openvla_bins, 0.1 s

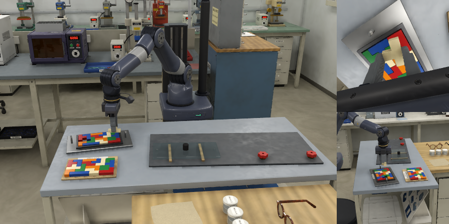R -236 65 1514, 1 92 39, -2 39 -92, 35. Base. Camera 716, 0 -92 -38

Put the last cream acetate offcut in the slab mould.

106 129 127 128 119 124 69 128 128 128
